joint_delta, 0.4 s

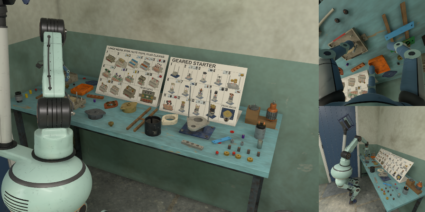R joints -44 34 73 -10 63 16, 427 407 119, 5 1 -100, 85 53 5, 86, tips 0 -56 147, 42 24 147, -42 24 147. Torso joints 181. Base. Camera -833 -809 783, 82 38 -44, 43 -91 1

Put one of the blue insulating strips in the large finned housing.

R478567381495553674470t500515496i487493487m514492487 B500500500
